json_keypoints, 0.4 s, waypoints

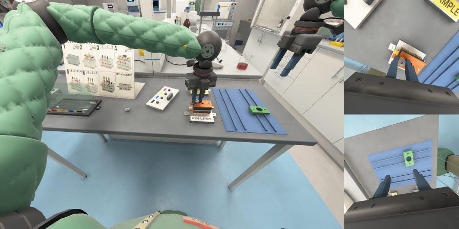R 630 -394 201, 0 0 -100, -100 0 0, 60. L 561 -78 82, 0 0 -100, 27 -96 0, 20. Base. Camera 143 2 390, 72 5 -69, 7 -100 0
{"right": {"points": [629.8, -393.5, 320.6, 669.6, -393.5, 200.5, 589.9, -393.9, 200.6]}, "left": {"points": [560.7, -78.3, 202.4, 566.6, -97.2, 82.4, 556.0, -59.0, 82.4]}, "base": [0.0, 0.0, 0.000]}

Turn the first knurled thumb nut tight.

{"right": {"points": [629.8, -393.4, 320.6, 669.6, -393.5, 200.6, 589.9, -393.9, 200.6]}, "left": {"points": [560.2, -78.5, 202.1, 567.9, -107.0, 82.0, 552.7, -49.4, 82.2]}}
